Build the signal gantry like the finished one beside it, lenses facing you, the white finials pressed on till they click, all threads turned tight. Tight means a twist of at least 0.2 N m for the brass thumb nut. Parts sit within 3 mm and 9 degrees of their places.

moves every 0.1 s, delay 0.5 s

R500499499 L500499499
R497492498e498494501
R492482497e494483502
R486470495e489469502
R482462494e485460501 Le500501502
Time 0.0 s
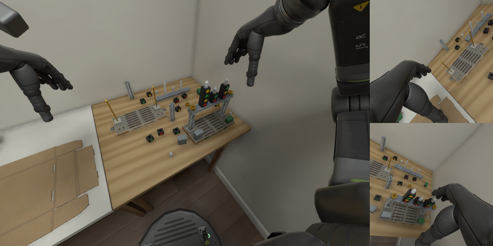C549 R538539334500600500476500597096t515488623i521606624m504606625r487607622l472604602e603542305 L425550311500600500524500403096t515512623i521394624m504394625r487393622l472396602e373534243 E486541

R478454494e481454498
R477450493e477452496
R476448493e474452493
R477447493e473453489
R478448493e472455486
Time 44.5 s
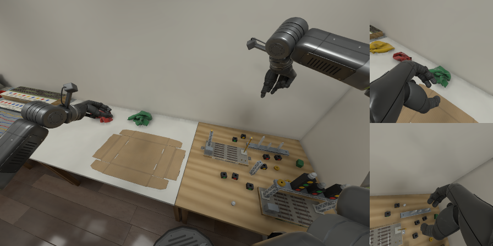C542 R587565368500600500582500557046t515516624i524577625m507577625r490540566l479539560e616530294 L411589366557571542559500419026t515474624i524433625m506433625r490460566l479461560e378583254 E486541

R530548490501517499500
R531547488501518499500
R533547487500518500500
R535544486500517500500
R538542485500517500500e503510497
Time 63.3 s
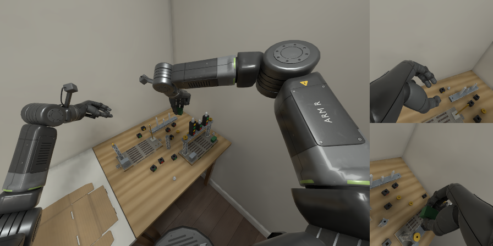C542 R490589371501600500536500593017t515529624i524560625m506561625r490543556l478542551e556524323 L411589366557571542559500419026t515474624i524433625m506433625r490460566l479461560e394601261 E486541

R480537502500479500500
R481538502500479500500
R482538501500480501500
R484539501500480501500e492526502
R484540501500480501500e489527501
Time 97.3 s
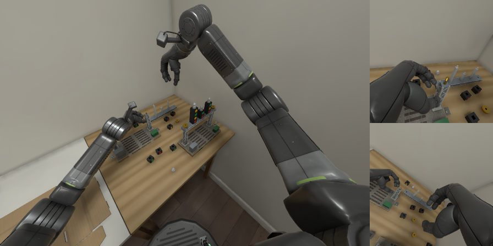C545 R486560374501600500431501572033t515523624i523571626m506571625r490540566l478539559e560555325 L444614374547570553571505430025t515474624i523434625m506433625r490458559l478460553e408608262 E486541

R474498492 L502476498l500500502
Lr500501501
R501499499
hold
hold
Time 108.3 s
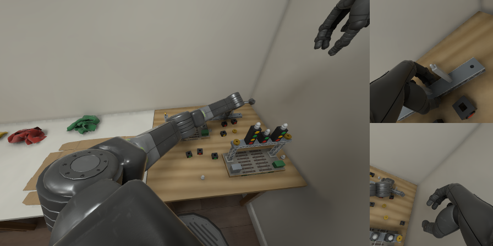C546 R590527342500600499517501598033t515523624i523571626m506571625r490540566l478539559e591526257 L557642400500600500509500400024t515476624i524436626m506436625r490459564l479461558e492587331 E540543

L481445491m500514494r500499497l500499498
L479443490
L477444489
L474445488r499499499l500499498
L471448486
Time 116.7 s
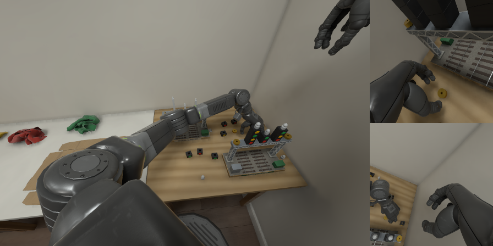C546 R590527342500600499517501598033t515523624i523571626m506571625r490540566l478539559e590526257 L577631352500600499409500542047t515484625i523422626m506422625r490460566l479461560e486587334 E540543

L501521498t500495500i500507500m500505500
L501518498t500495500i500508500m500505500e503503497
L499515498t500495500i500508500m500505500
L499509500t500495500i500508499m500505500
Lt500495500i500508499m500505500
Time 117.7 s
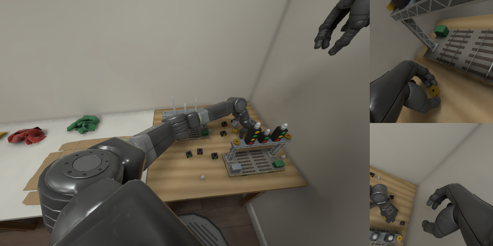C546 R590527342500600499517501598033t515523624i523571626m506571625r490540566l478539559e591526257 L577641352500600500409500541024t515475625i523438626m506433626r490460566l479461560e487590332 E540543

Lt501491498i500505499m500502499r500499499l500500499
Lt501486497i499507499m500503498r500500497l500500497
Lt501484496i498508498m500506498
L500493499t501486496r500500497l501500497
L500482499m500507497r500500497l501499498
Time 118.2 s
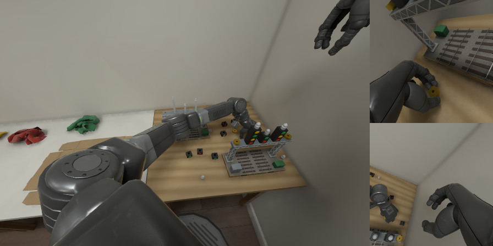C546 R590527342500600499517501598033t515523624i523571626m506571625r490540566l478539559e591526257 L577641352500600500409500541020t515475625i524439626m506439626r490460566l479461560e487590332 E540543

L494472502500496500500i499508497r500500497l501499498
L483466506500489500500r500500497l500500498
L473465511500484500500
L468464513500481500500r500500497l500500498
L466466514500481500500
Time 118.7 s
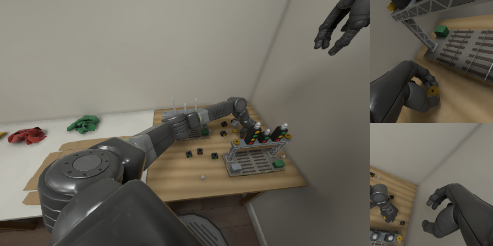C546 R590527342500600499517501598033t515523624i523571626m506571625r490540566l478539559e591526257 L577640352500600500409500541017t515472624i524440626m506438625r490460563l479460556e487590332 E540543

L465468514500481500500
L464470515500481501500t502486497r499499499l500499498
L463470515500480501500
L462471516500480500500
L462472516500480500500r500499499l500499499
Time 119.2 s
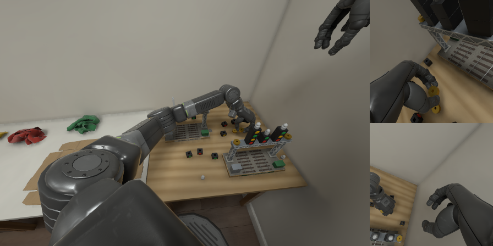C546 R590527341500600499517501598033t515523624i523571626m506571625r490540566l478539559e591526257 L566623357500600500402500519017t514472624i524441625m506439625r491460559l479460553e473587338 E540543

L461474517500481500500
L460476517500481501500e467484501
L460478517499481501500r500498499
L460479517500481500500
L466484514500482500500
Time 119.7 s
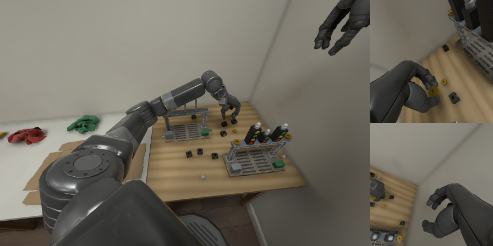C546 R590527342500600499517501598033t515523624i523571626m506571625r490540566l478539559e591526257 L547609365500600500401500485017t514472625i524441625m506439625r490459557l478459551e454582341 E540543

L477491509500485500500
L489500504500490501500
L497508501
L500511499
R500499498
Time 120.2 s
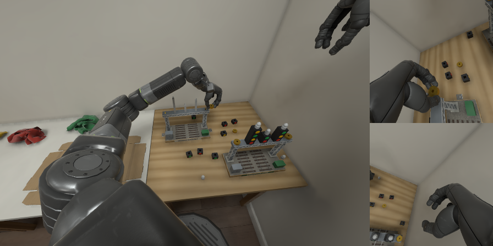C546 R590527341500600499517501598033t515523624i523571626m506571625r490540566l478539559e591526257 L527597375500600500412501452017t514472625i524441625m506439625r490457556l478458550e436575341 E540543

hold
hold
hold
L500499498
L500501498499500500500
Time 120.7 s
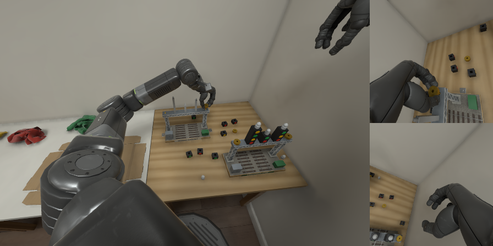C546 R590527341500600499517501598033t515523624i523571626m506571625r490540566l478539559e591526257 L522600377499600500418500442017t514472625i524441625m506439625r490457556l478458550e432574339 E540543

L500502498
L500503498
L500504498
L500504499
hold
hold
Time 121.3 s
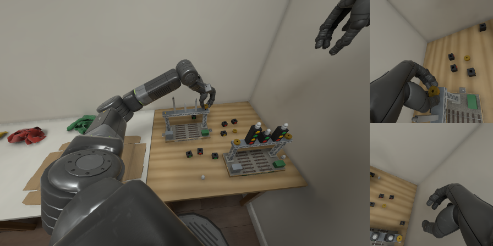C546 R590527341500600499517501598033t515523624i523571626m506571625r490540566l478539559e591526257 L522600376499600500418499442017t514472625i524441625m506439625r490457556l478458550e431574339 E540543

L499499498t502487497m500505499
Lt501494499i499503499m500503499
L499499498t500501500i500499500m500500499
L498499498m500499500
Lt500502500i500499500m500499500
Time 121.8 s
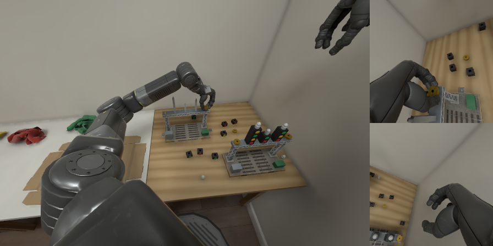C546 R590527341500600499517501598033t515523624i523571626m506571625r490540566l478539559e591526257 L522602376500600499418499442017t515472625i524441625m506438625r490457556l478458550e431575339 E540543

L499497498t500503500i500499500m500499500
L500489498t500505500i500497500m500497500
L500478498500499500500t500508499i500488499m500491499r500502504l500502504
L502464498500497499500t500511499i500482498m499485499r500501504l500501503
L506458497500495500500t500507500i499487499m500489500r500502507l501502506
L523467494500494500500i499495500m500495500l500501503
L540485491500493500500r500500504
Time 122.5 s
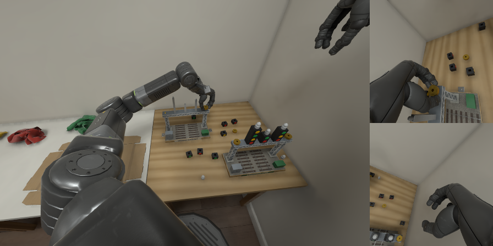C546 R590527341500600499517501598033t515523624i523571626m506571625r490540566l478539559e591526257 L522602376499600499418499442022t515474625i525438626m507435625r490457556l478458550e431575339 E540543

L548507490501493500500m500501500r500500502l500500502
L545523491501493500500r500500502
L540535491501493500500
L536539491501492500500r500500502l500500502e529516496
L534541492501492500500r500500501
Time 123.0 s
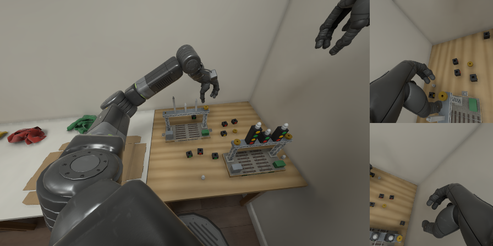C546 R590527341500600499517501598033t515523624i523571626m506571625r490540566l478539559e591526257 L526587375500600499422499437049t515485624i524421625m506421625r490460563l479460556e438571342 E540543

L533542493501493499500
L533544492500493499500
L530543493500493500500l501500500
L525540494501494500500
L518533496501495499500
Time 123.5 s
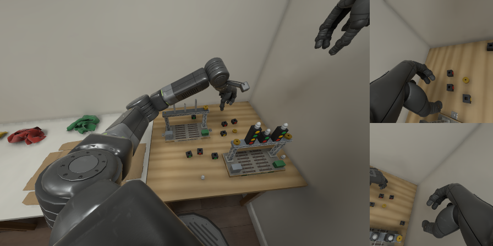C546 R590527341500600499517501598033t515523624i523571626m506571625r490540566l478539559e591526257 L547599371500600499431499428048t515485625i524422625m506422625r490460565l478461558e457577343 E540543

L511527496501496500500
L506521497
L502512498
hold
hold
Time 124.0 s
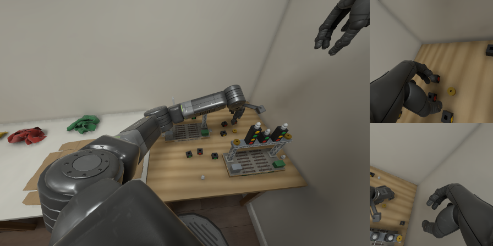C546 R590527341500600499517501598033t515523624i523571626m506571625r490540566l478539559e591526257 L563621369500600499440499420048t515485625i524422625m506422625r490459566l479461559e471587338 E540543

hold
L499507499t500495500i500505500m500504500
L499515500
L499521499t500495499m500504500e499505497
L500519499500500499500t500495499i500504500m500504500
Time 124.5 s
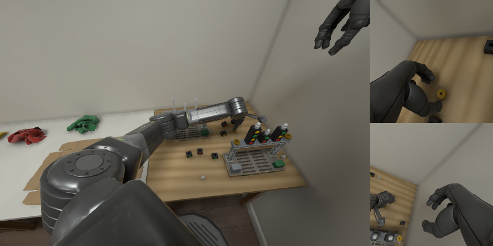C546 R590527341500600499517501598033t515523624i523571626m506571625r490540566l478539559e591526257 L566631368500600500443500418048t515485625i524422625m506422625r490459566l479461559e474591335 E540543

L500514499t500496500i500504500m500504500
L500509499i500504500m500504500
L500504499t500497500i500504500m500504500
Lt500496500i500504500m500504500
Lt500496500i500504500m500504500
Lt500497500i500504500m500504500
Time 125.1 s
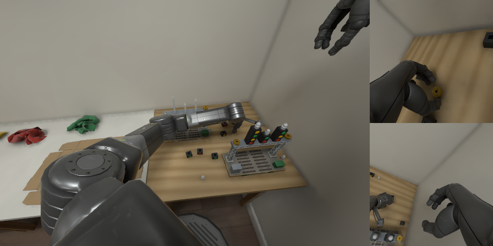C546 R590527342500600499517501598033t515523624i523571626m506571625r490540566l478539559e591526257 L566639368500600500443500418036t515479624i524427625m506427625r490459566l479461559e473593334 E540543

Lt500496500i500504500m500504500
Lt500496500i500504500m500504500
Lt500501500i500504500m500502500
Lt500497499i500501499
Lt501491498i499502499m500503499r500500498l500500498
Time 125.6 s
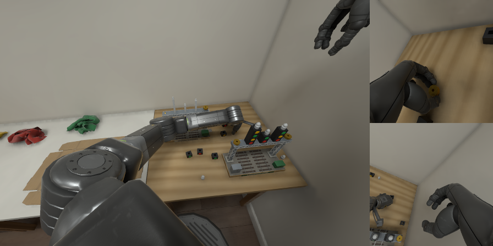C546 R590527342500600499517501598033t515523624i523571626m506571625r490540566l478539559e591526257 L566642368500600500443500418025t515473624i524434625m506434625r490459566l479461559e473594334 E540543

Lt501485496i499504499m500505498r500500497
Li499505499l501500497
L500492499i499507498m499507497r500500497
L500482499r500500497l501500498
L502469502l500500498
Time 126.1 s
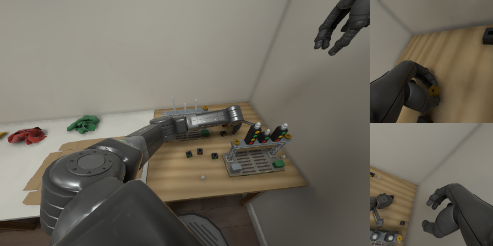C546 R590527342500600499517501598033t515523624i523571626m506571625r490540566l478539559e591526257 L566641368500600500443500418021t515473625i524438625m506437625r490459566l479461559e473594334 E540543

L505459506r500500497l500500498
L510451510
L513448514r500500497l500499498
L515448516e523469508
L516447518
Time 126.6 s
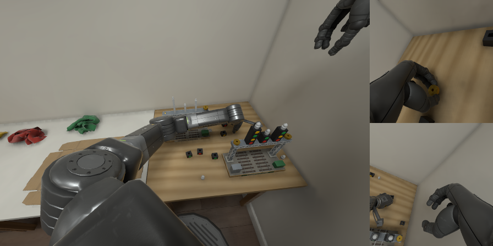C546 R590527342500600499517501598033t515523624i523571626m506571625r490540566l478539559e591526257 L566639368500600500443500418018t515470624i524438625m506437625r490460562l479460556e473593334 E540543

L516448518r499499498l500499498
L517447518
L516449517
L514455515r500498499
L509467511
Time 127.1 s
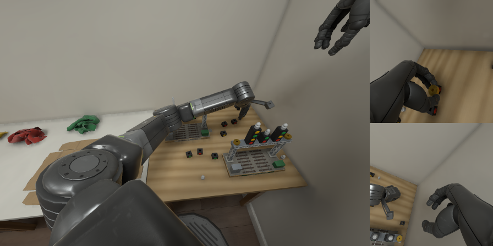C546 R590527342500600499517501598033t515523624i523571626m506571625r490540566l478539559e591526257 L571615374500600500443500418018t515470624i524438625m506437625r491460558l479460553e480582338 E540543

L504483504
L500495500
hold
hold
B500500501
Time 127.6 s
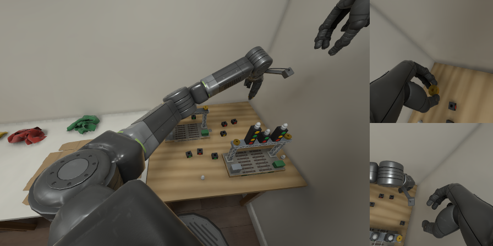C546 R590527341500600499517501598033t515523624i523571626m506571625r490540566l478539559e591526257 L579590384500600500443500418018t515470624i524438625m506437625r490459556l478459551e493565338 E540543

B500500508
B500500520
B499499536
B498499550
B498499562
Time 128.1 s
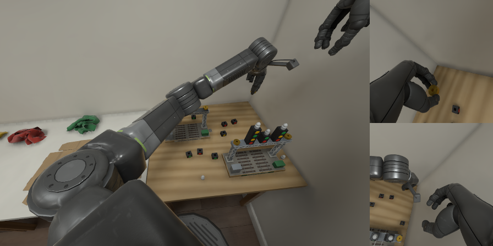C546 R590527341500600499517501598033t515523624i523571626m506571625r490540566l478539559e591526257 L580586385500600500443500418018t515470624i524438625m506437625r490457556l478459551e496562338 E540543

B498499570
B498499575
B498499575
B499499574
B499499569
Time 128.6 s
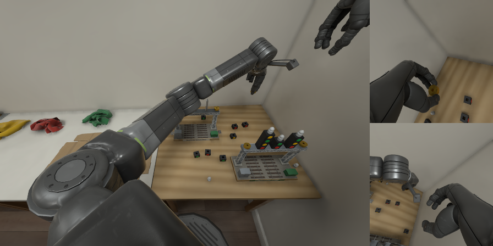C546 R590527341500600499517501598033t515523624i523571626m506571625r490540566l478539559e591526255 L580586385500600500443500418018t515470624i524438625m506437625r490457556l478459551e498562338 E540543

B499499561
B498499548
Lt500489497 B499500535
B499500520
hold
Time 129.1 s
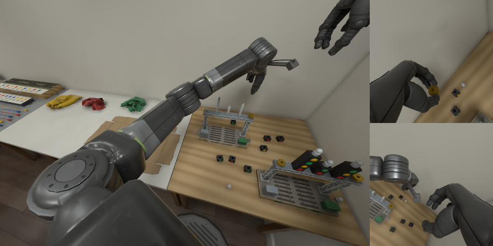C546 R590527341500600499517501598033t515523624i523571626m506571625r490540566l478539559e591526254 L580586385500600500443500418018t515470624i524438625m506437625r490457556l478459551e499562338 E540543

hold
hold
hold
hold
hold
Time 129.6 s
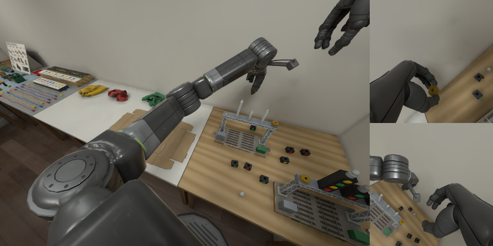C546 R590527341500600499517501598033t515523624i523571626m506571625r490540566l478539559e591526256 L580586385501600500443500418018t515470624i524438625m506437625r490457556l478459551e496562338 E540543

L499487498
L497477499
L484482502500502500500
L467498506500504500500
L452509506500505500500
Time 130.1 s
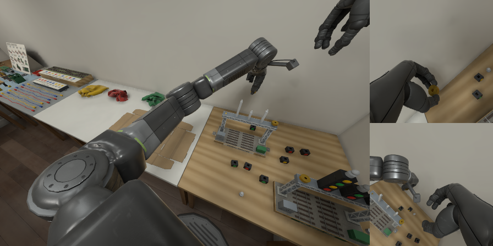C546 R590527341500600499517501598033t515523624i523571626m506571625r490540566l478539559e591526257 L580586385500600500443500418018t515470624i524438625m506437625r490457556l478459551e495562338 E540543

L446511500500505500500
L448512485499505500500
L455511468499505500500e447520505
L466511455499506501500
L476513453500505501500
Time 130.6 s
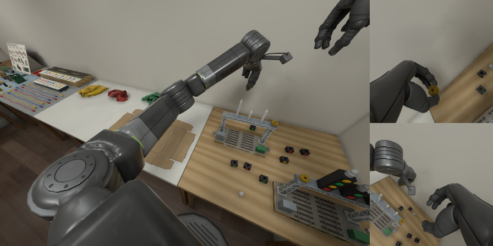C546 R590527341500600499517501598033t515523624i523571626m506571625r490540566l478539559e590526257 L571582387501600500440501420018t515470624i524438625m506437625r490457556l478459551e490562340 E540543

L487520464499504500500
L494526480499503500500
L499525492
L500520497499501501500
L500511498
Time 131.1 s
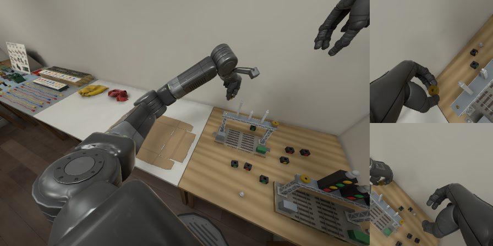C546 R590527341500600499517501598033t515523624i523571626m506571625r490540566l478539559e591526257 L549588374501600500433500426018t515470624i524438625m506437625r490457556l478459551e464573344 E540543

L500503498
hold
hold
hold
L501499499
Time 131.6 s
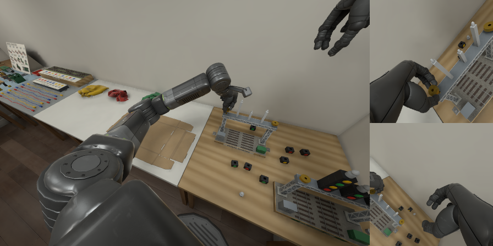C546 R590527342500600499517501598033t515523624i523571626m506571625r490540566l478539559e591527257 L547600367500600499430499428018t515470624i524438625m506437625r490457556l478459551e456580342 E540543

L501501499501500500500
L501503498
L500504498
L500504499
L500503499
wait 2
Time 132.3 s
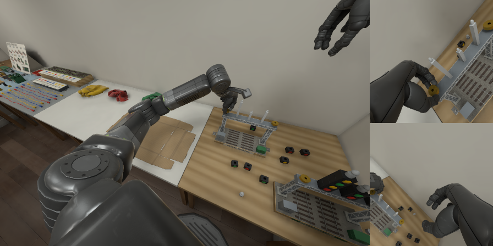C546 R590527342500600499517501598033t515523624i523571626m506571625r490540566l478539559e591527257 L547601367500600499430500428018t515470624i524438625m506437625r490457556l478459551e456581342 E540543

hold
Re503493494
Re505488490
Re505484489
Re503483490
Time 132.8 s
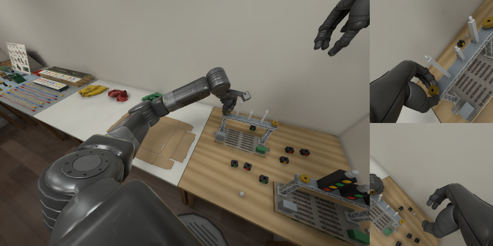C546 R590527342500600499517501598033t515523624i523571626m506571625r490540566l478539559e591527257 L547603367500600500430500428018t515470624i524438625m506437625r490457556l478459551e456582342 E540543

Re502483489
Re501484490
Re500484490
Re498483491
Re497484491
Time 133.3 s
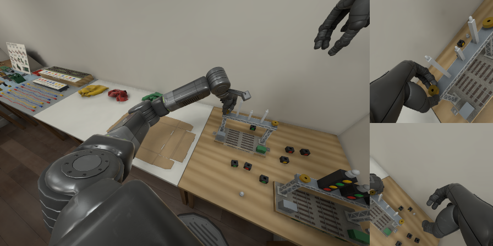C546 R590527342500600499517501598033t515523624i523571626m506571625r490540566l478539559e592522254 L547602367500600500430500428018t515470624i524438625m506437625r490457556l478459551e456582342 E540543

Re495484492
Re494484493
Re495488495
hold
hold
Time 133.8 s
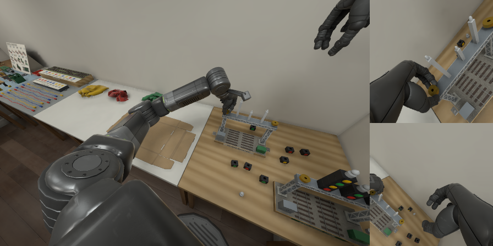C546 R590527342500600499517501598033t515523624i523571626m506571625r490540566l478539559e593513248 L547602367500600500430500428018t515470624i524438625m506437625r490457556l478459551e456581342 E540543

hold
R501509499500497500500t500499500
R502521500500493501500
R503534501500489501500
R504540502501486502500e520524497
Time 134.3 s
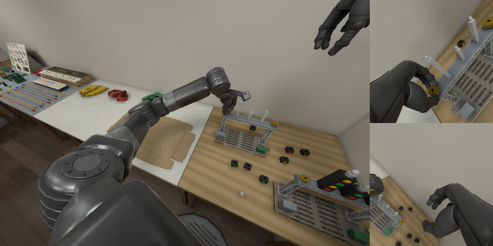C546 R590527342500600499518501598033t515523624i523571626m506571625r490540566l478539559e591507245 L547603368500600500430500428018t515470624i524438625m506437625r490457556l478459551e456582342 E540543

R504547502501484502500e520527498
R504550502501483502500
R504552503501483502500
R504552503501483502500
R504553503500482502500
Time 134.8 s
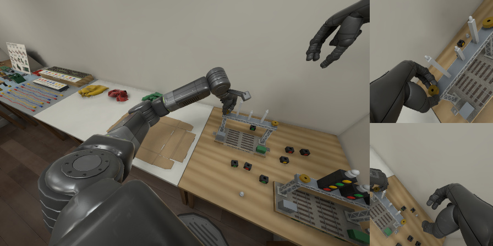C546 R591537342500600499506501600034t515522624i523571626m506571625r490540566l478539559e595512245 L547603368500600500430500428018t515470624i524438625m506437625r490457556l478459551e456582342 E540543

R504552503500482502500e502535510
R504552503501482502500
R503550502501483502500
R502545501501485502500
R501536500501488501500
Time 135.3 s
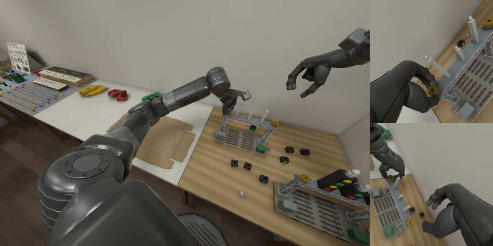C546 R593563345496600500476499597034t515522624i523571626m506571625r490540566l478539559e604528245 L547602367500600500430500428018t515470624i524438625m506437625r490457556l478459551e456582342 E540543

R500528500500492500500
R500521499500495500500
R500511499
hold
hold
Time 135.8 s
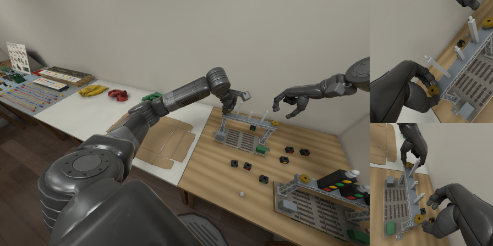C546 R594589346493600499450497586034t515522624i523571626m506571625r490540566l478539559e603546250 L547603367500600500430500428018t515470624i524438625m506437625r490457556l478459551e456582342 E540543

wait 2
R500506499t500502500i500498500m500498500
R501514499t500503500m500499500
R500516499t501509499i500495499m500496499r500500498l500500499
R500512498t500501500i500499500m500499500r499500500l501500500
R500506498r500500501
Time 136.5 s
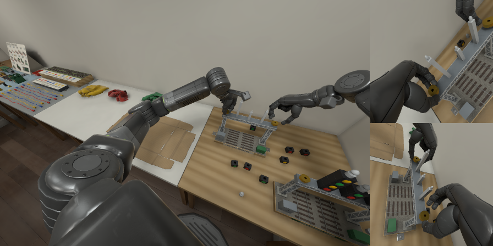C546 R595597346493600499444497583034t515522624i523571626m506571625r490540566l478539559e602552252 L547603367500600500430500428018t515470624i524438625m506437625r490457556l478459551e456582342 E540543

Rt500497501m500501501r500500501
hold
Rm500501500
hold
R500499499500502500500t500501500i500499500m500499500 L499500499500498498500t501494499i499503499m500504499
